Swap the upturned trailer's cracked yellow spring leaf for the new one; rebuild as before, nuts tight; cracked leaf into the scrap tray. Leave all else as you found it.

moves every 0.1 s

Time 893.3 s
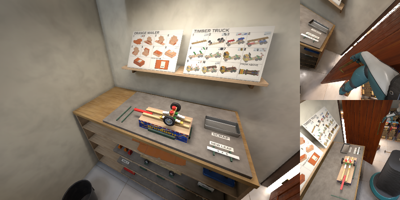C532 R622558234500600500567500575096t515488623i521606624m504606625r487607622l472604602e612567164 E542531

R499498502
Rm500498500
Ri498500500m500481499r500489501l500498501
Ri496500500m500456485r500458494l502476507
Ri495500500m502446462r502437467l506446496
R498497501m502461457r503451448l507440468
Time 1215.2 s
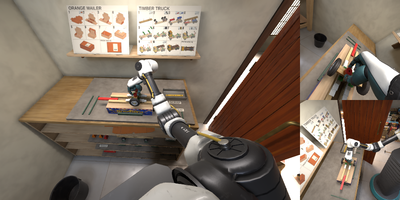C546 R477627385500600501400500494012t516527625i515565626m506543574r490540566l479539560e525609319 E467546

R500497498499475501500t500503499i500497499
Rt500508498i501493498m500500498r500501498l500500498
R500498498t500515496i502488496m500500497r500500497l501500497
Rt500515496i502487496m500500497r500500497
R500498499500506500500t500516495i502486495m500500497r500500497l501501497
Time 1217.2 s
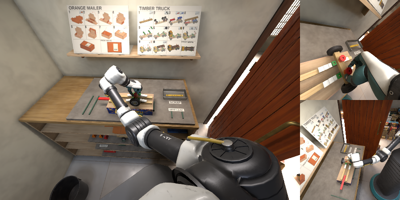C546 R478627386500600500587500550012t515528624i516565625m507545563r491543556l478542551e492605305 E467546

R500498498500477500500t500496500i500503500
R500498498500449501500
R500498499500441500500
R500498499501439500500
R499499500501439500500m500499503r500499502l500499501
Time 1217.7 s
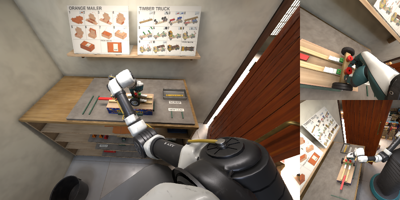C546 R478627386500600500519500598016t515525624i516568625m507545563r491543556l478542551e499616298 E467546

R499498500501438500500i499501500m500500506r500497503l501498505
R499498499500439500500m500500506r499498506l500499503
R499498498500440500500m500500506r499499504l501498503
R499498497500441500500m500499505r500500503l501498503
R499498497500441501500r500500502
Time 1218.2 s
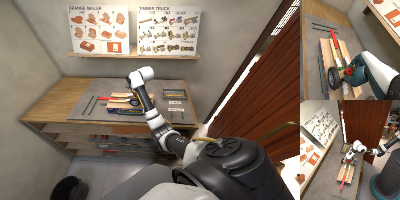C546 R477627386501600501426500567016t515525624i515569625m507543572r490540563l479538557e518619306 E467546

R499498498499439501500t500502500i500498500m500500503r500500504l500500503
R500498498499439501500t500505500i500495500
R500497498499441500500
R500497498500472501500t500499500
R499497499500517501500t500504499i501497499m500500499r500500499
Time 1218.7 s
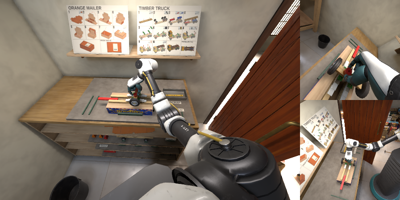C546 R477627385500600501400500498013t516526625i515565625m507543574r490540566l479539559e524607320 E467546

R500499498499549500500t500511497i502491497m500500497r500500497l500501498
R500498498499559500500t500516496i502487496l501500497
R500498499500561500500t502515496m500500497r500500497l501501497
R500498499500560500500t504514496i502486496m500500497r500500497l501501498
R500498499500560500500m500500497r500500497l501501498
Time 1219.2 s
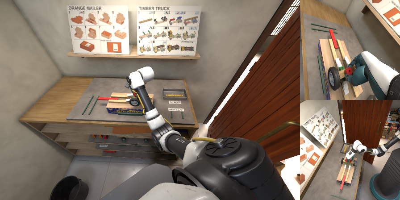C546 R477627386499600500442500582009t514529624i516563625m507544570r490540561l479540555e518620306 E467546

R500498499500560499500m500500497r500500497l500500498
R500498499500562499500m500500497r500500497l500500498
R500498498500562499500
R500498498500562499500m500500497r500501498l500501498
R500498498500562499500t503513497i501487496
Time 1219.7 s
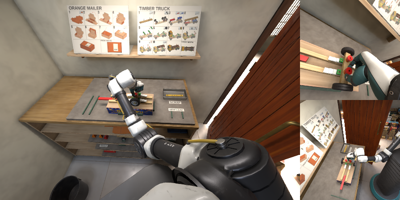C546 R478628386499600500541501591009t515529624i516563625m507544565r490540558l479541552e499616298 E467546

R500498498500561499500t501506498i500494498m500500499
R500498498499560499500t499500500i500501500m500500502r500499501l500499501
R500497498500535499500t500498500i501502500
R500497498500493499500t500497500i500503500
R500498498500458500500i500502500
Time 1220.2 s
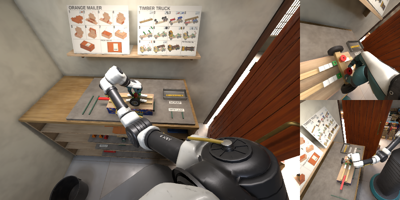C546 R478628386500600500577500564013t515526624i516566625m507544567r491539559l478540553e493606304 E467546

R500498498500443500500i500502500
R500498498501439500500i500502500m500500504r500500503l500500502
R499498499501439500500
R499498500501439500500t500499500i499501500m499500505
R499498500501439500500r500500502l500500502
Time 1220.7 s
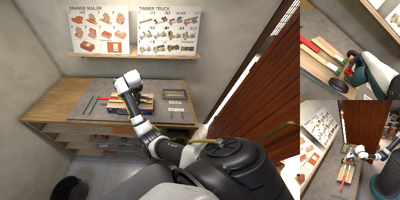C546 R477627386500600500485500599015t514525624i515569625m506543572r491539561l478540555e505619298 E467546

R499498499500439500500r500500502
R499498498500440500500m500500502r500500502
R499498497500441500500r500501503l501499503
R499498497500441500500l501499503
R500498498499440500500t501503500i500496500
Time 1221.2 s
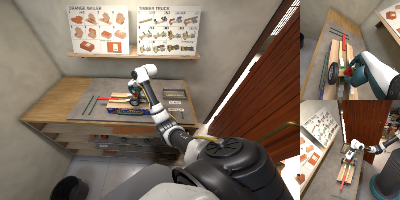C546 R477628386501600501408501539016t514525624i515569625m506543574r491540565l479539559e523617311 E467546

R500498498499439500500
R500497498499448501500i500496500
R499497498499469501500t500498500
R500497498500488501500t499503499i500497499
R500498498t500509499i501492498m500500497r499500497l500500498
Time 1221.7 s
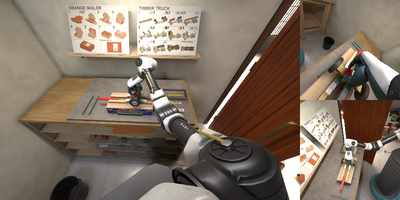C546 R477627385500600500402500481013t516525624i515564625m506543574r491540566l479539559e523605322 E467546

Rt500507499i501495499l501500497
R500498499500502500500t500506499i501495499m500500497r500500497
R500499499500519500500t500506499i501494499m500500497r500500497l501501497
R499499499500541499500t500507498i501493498m500500497
R500499499500556500500t500508498i500492498m500500497r500500497l500500498
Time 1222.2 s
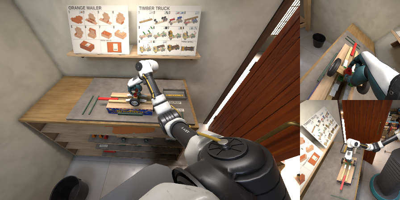C546 R477627386501600500401501516010t514528624i516563625m506544569r490540561l479540555e525610318 E467546

R500498498500561500500t502510498i501491497m500500497r500501497l500500498
R500498498500561500500t503511498i501490497m500500497l500500498
R500498499500560500500t503512497i501488496m500500497r500501498l500501498
R500498499500559500500t504514496i502486495m500500497r500501498
R500498499500560499500m500501498l500501499
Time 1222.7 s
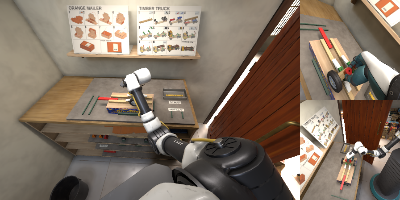C546 R477628386499600499462500593009t515529624i515563625m506544564r490541557l479541552e514620303 E467546

R500498498500561499500r499501499l500501499
R500498498501561499500m500501499r499501499
R500498498500561499500
R499498498500561498500t502512497i501487496
R499498498500561499500t501505499i501494499
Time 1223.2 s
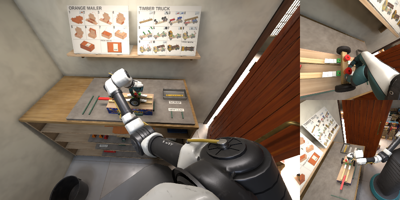C546 R478628386499600500560501580010t515529624i515563625m506545563r490542556l478542551e496613299 E467546

R499498498500559499500t500499500i500501500
R500498498500532499500t500497500i500502500
R500498498500489499500i500502500
R500498498500455500500
R500498497500441500500
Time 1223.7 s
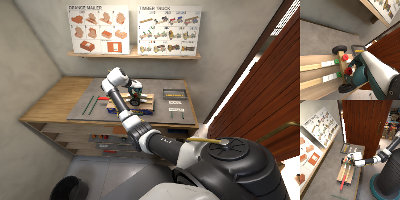C546 R478628386500600500570500572014t515526624i515566625m506545563r490542556l478542551e494610301 E467546

R500497498501439500500
R500498499501439500500
R499498500501438500500i500499499
R499499500500438500500m500500501r500500501l500500501
R499498499500439500500
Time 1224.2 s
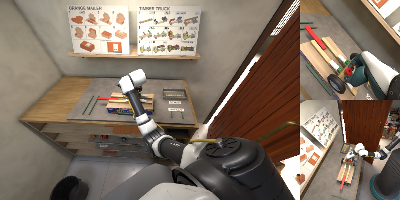C546 R477628386500600500473500596014t515526624i516566624m506545563r490542556l478542551e509620300 E467546

R499498498500441500500
R499498497500441500500
R499498498500440500500t500499500i500502501m500499505r500500502l501498503
R500498498499440500500t500504500i499499501m500499511r500498509l501497508
R500498498499440501500l501498507
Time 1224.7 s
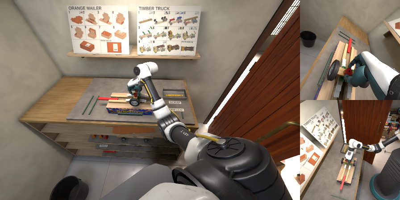C546 R477628386501600501404501527014t515526624i515567625m507543569r490541561l478539556e525613315 E467546

R500497498499460501500i500496500
R500497499499503501500
R500498499499541500500t500508498i501493498m500500498r500500498l500501498
R500499498500558500500t500514496i502488496m500500497r500500497l501500497
R500498498500560500500t502515496i502487496m500500497l501500497
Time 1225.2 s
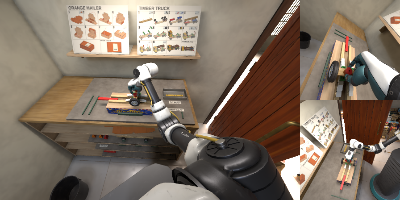C546 R477628385500600500407500538010t514529624i515563625m507544572r490540564l479539558e525615313 E467546

R500498499500560500500t503515496i502486496m500500497r500500497l501501497
R500498499500560500500t504514496m500500497r500500497l501501497
R500498499500561499500m500500497
R500498498500562499500t504515496m500500497r500501497l500500498
R500498498500562499500
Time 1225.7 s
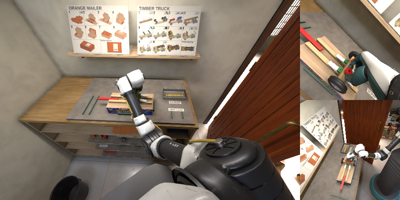C546 R478628386499600500494500600009t514529624i515563625m507544567r490541559l479540554e507620299 E467546

R500498498500561499500m500500497r500501497l500500498
R500498498500561499500
R499498498500562499500t502509498i501492498m500500499r500500499
R499498498500560499500t500501500i500499500m500500501r500500501l500500501
R500497498500546498500t500498500i500502500m500500502
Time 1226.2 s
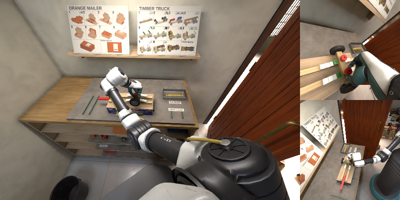C546 R478628386499600501577501564010t514529624i515564625m507544565r490541557l479540552e493608303 E467546

R500498498499506499500t500496500i500503500r500500501
R500498499499467499500i500503500
R500499498500445500500
R500497498501440500500t501499500i500502500m500500502r500500502l501499502
R500498498501439500500l500499504
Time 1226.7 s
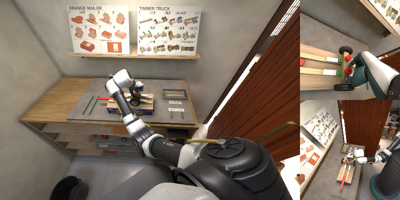C546 R478628386499600500542501591016t514525624i515568626m507544567r490541559l479540554e498615298 E467546

R499498499501439500500m500500502
R499499500500440500500m499500502r500500502l500500503
R499498499500439500500m499500502
R499498498500440500500m500500502r500500502l501500502
R499498497500440500500m500500502r500500502
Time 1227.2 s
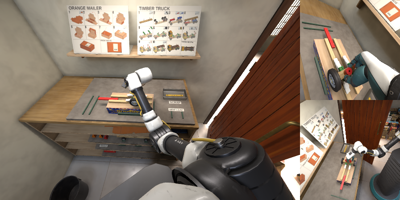C546 R477628386500600500436500577016t515525624i515569626m506544571r490541563l479539558e516620304 E467546

R499498498500440500500m500500502r500500502
R500498498500440500500t500504500i500495500m500500503r500499503l500500501
R500498498499439501500
R500497498499443501500t500504500i500495500
R500497498499462501500t500502500i500498499
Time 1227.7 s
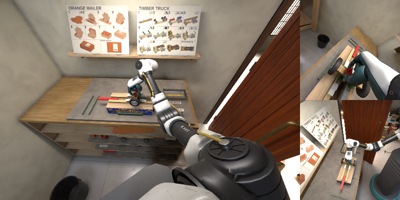C546 R477628385500600501401500489012t515527624i515565626m506544574r490540566l479539560e524608320 E467546

Rt501507498i501493497m500500498r500501498l500500498
Rt500513496i502488496m500500497r500500497l501500497
R500498498500500500500t500515495i502487496m500500497r500500497
Rt500515496i502487496m500500497r500500497l501501497
Rm500500497r500500497
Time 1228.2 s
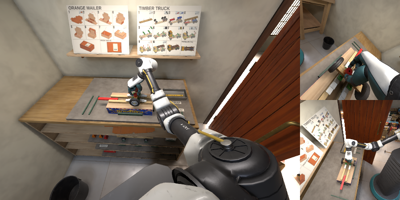C546 R477628385500600500402500482010t515528624i516563625m507544570r490540562l479540556e524605322 E467546

R499497499500506500500m500500497r500500497l500500498
R499497499500517500500m500500497r500500497l500500498
R500498499500526500500
R500498499500530500500m500500497r500501497l500501498
R500497499500531500500
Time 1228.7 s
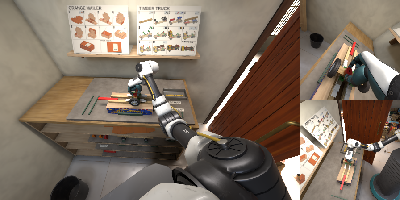C546 R477628386500600500401500517010t514528624i516563625m507544565r491541558l479540553e526611318 E467546

R500497499500531500500t503514496m500500497l500501498
R500498499500530500500t504514496m500501498r499501499
R500498499500530499500
R500497498500530499500
R499497498501530500500r500502499l500501500
